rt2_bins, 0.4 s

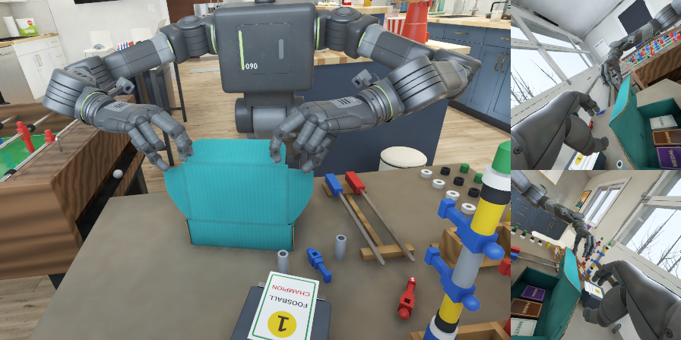R 572 -123 215, 13 52 -84, 29 79 54, 52, tips 15 13 124, 24 80 125, 6 80 125, -10 40 66, -21 39 60. L 575 88 215, 16 -53 -84, -33 77 -55, 50, tips 15 -15 125, 23 -79 125, 6 -79 125, -10 -40 66, -21 -39 60. Base. Camera 1033 92 450, -87 -13 -48, -12 99 -5

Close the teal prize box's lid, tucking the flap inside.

0 123 122 132 113 129 180 116 128 128 128 128 128 128 128 128 128 128 128 128 128 128 128 123 131 132 142 131 79 122 128 128 128 128 128 128 128 128 128 128 128 128 128 128 128 128 128 128
